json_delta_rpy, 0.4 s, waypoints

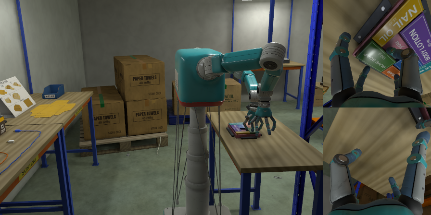R 300 -301 116, 1 -1 -100, 100 -1 1, 91, tips 0 -52 123, 94 0 111, 0 52 123, -96 0 109. L 325 -83 39, 1 12 -99, -100 1 -1, 56, tips 0 36 123, 75 0 122, 0 -34 123, -75 0 122. Base. Camera -270 -1764 660, 3 96 -27, 100 -4 -3

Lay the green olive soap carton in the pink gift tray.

{"right": {"position": {"x": 0.0, "y": 0.1, "z": 0.1}, "thumb": {"thumb_x": 0.0, "thumb_y": -0.4, "thumb_z": 0.0}, "index": {"index_x": 2.4, "index_y": 0.0, "index_z": -2.4}, "middle": {"middle_x": 0.0, "middle_y": 0.4, "middle_z": 0.0}, "ring": {"ring_x": 0.0, "ring_y": 0.0, "ring_z": 0.2}}, "left": {"position": {"x": -0.7, "y": 18.3, "z": 53.8}, "rotation": {"roll": -0.6, "pitch": 0.1, "yaw": 0.4}, "grip": 0.50, "thumb": {"thumb_x": 0.0, "thumb_y": 2.5, "thumb_z": 0.0}, "index": {"index_x": 19.0, "index_y": 0.0, "index_z": -11.6}, "middle": {"middle_x": 0.0, "middle_y": -5.4, "middle_z": 0.0}, "ring": {"ring_x": -18.5, "ring_y": 0.0, "ring_z": -11.4}}}
